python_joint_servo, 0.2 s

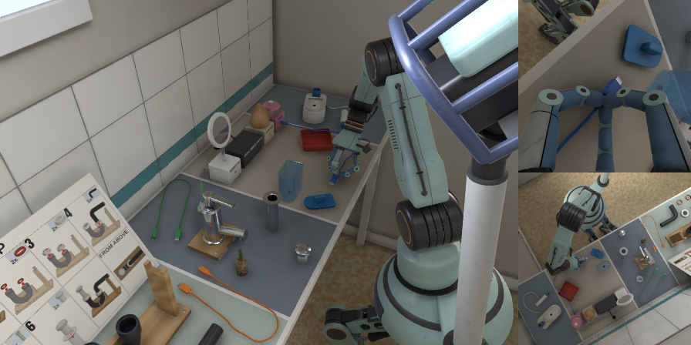R joints 73 26 111 34 72 -100, 175 -317 30, 23 50 -84, 96 2 28, 1, tips 0 -10 132, 5 3 131, -8 6 133. Torso joints 147. Base. Camera 198 724 855, 17 -77 -62, -98 -19 -3
arm.servo_j([1.270, 0.450, 1.933, 0.585, 1.250, -1.747])
arm.gripper.move(0.001)
arm.move_thumb(0.000, -0.010, 0.132)
arm.move_index(0.005, 0.003, 0.131)
arm.move_middle(-0.008, 0.006, 0.133)
torso.move(0.147)
base.move(0.000, 0.000, 0.000)

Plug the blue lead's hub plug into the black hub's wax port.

arm.servo_j([1.282, 0.419, 1.959, 0.615, 1.231, -1.740])
arm.gripper.move(0.000)
arm.move_thumb(0.000, -0.002, 0.127)
arm.move_index(-0.004, -0.002, 0.125)
arm.move_middle(0.002, -0.001, 0.124)
